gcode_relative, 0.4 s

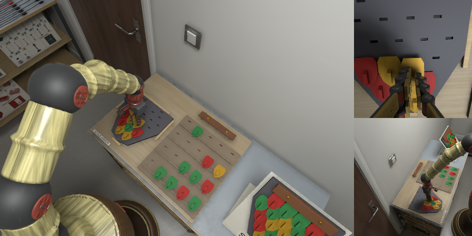R 531 226 66, -12 0 -99, 0 -100 0, 6. Base. Camera 284 -223 1042, 36 29 -89, 65 -76 2

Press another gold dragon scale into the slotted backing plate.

G91 G1 X0.9 Y0.1 Z-6.8 A0.0 B0.0 C0.0 S0.0
